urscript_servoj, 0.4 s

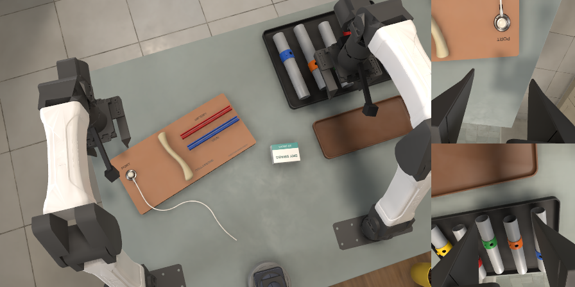R joints 2 26 73 82 92 -1, 398 -295 121, -2 -4 -100, -5 100 -4, 75. L joints 1 25 76 79 90 3, 398 293 113, 0 0 -100, -4 100 0, 75. Camera 163 95 933, 22 -6 -97, -24 -97 0
servoj([0.0369, 0.4505, 1.2740, 1.4351, 1.6111, -0.0165]) # right
rq_move(0) # right
servoj([0.0117, 0.4276, 1.3345, 1.3792, 1.5703, 0.0566]) # left
rq_move(0) # left

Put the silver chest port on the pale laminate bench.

servoj([0.0117, 0.4241, 1.3515, 1.3650, 1.5703, 0.0699]) # left
rq_move(99) # left
